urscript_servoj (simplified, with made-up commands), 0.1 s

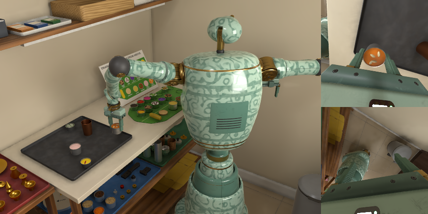R joints 36 87 -44 128 106 -95 69, 339 -389 92, 0 0 -100, 0 -100 0, 110. L joints 60 133 -102 126 102 -50 -29, 105 549 76, -1 0 -100, 55 84 -1, 56. Torso joints 305. Base. Camera -1391 404 994, 88 -6 -47, -8 -100 -3
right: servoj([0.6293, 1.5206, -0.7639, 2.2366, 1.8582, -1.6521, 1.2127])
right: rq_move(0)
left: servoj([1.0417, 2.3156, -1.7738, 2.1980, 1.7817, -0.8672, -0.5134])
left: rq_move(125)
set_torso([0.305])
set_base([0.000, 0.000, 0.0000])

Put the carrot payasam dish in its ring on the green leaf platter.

right: servoj([0.6318, 1.5217, -0.7620, 2.2374, 1.8629, -1.6550, 1.2134])
left: servoj([1.0117, 2.3449, -1.6499, 2.2567, 1.8575, -0.9515, -0.4525])
left: rq_move(148)
set_torso([0.303])
set_base([0.000, 0.000, -0.0001])
